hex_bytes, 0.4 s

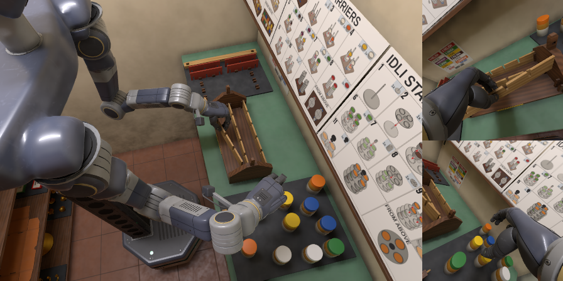R 118 701 252, 27 93 26, 67 -37 64, 71, tips 15 4 125, 23 90 126, 6 90 125, -10 40 66, -21 39 60. L -9 813 560, 10 99 -10, -93 6 -36, 1, tips 16 -38 124, 24 -55 125, 6 -54 125, -10 -43 56, -22 -42 51. Base. Camera 944, -5 85 52, 100 6 0

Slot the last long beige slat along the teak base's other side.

8008008008008008004148008008008008008008008008008008008008008008007E68078C07CD8389CAFFF7F780280D800800800800800800800800800800800800800800800
